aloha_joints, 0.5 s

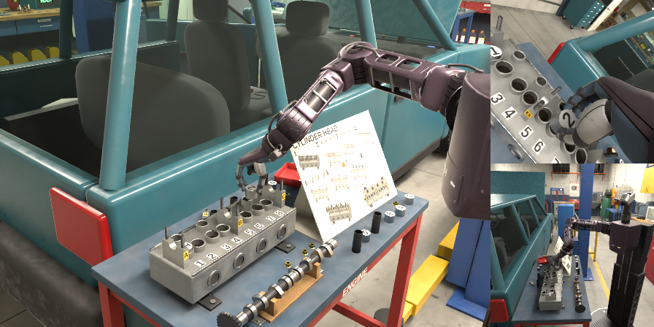R joints 97 52 -119 113 44 -66 97, 516 -214 1016, 0 0 -100, 95 -32 0, 23, tips 13 20 105, 20 56 106, 5 55 105, -9 36 47, -18 35 43. Torso joints 778. Base. Camera 363 830 1559, 14 -90 -41, -99 -17 2
[1.689, 0.906, -2.075, 1.976, 0.766, -1.151, 1.689, 0.29, 0.013, 0.020, 0.105, 0.020, 0.056, 0.106, 0.005, 0.055, 0.105, -0.009, 0.036, 0.047, -0.018, 0.035, 0.043, 0.778, 0.000, 0.000, 0.000]

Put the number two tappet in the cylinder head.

[1.689, 0.911, -2.076, 1.971, 0.767, -1.143, 1.683, 0.11, 0.014, 0.035, 0.101, 0.019, 0.047, 0.103, 0.005, 0.048, 0.103, -0.009, 0.036, 0.047, -0.018, 0.035, 0.043, 0.778, -0.034, 0.091, 0.003]
